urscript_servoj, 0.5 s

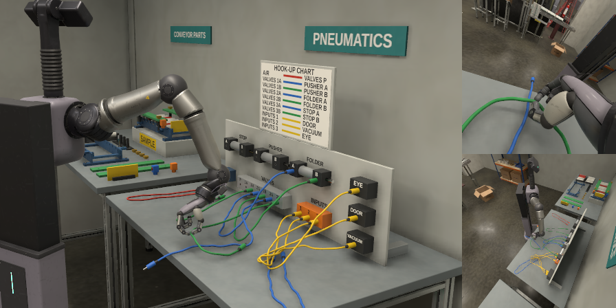R joints 151 56 -60 95 146 59 10, 55 -527 898, -29 -24 -92, -64 77 0, 0, tips 14 30 91, 16 43 93, 6 38 53, -8 37 47. Torso joints 825. Base. Camera -1159 -1370 1488, 84 49 -23, 50 -86 1
servoj([2.6381, 0.9742, -1.0449, 1.6572, 2.5500, 1.0256, 0.1802])
rq_move(255)
set_thumb([0.014, 0.030, 0.091])
set_index([0.016, 0.043, 0.093])
set_middle([0.006, 0.038, 0.053])
set_ring([-0.008, 0.037, 0.047])
set_torso([0.825])
set_base([0.000, 0.000, 0.0000])

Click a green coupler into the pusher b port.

servoj([2.6542, 0.9701, -1.0520, 1.6902, 2.5784, 1.0170, 0.2044])
set_thumb([0.016, 0.043, 0.083])
set_index([0.019, 0.030, 0.083])
set_middle([0.006, 0.038, 0.052])
set_base([0.000, 0.000, -0.0001])
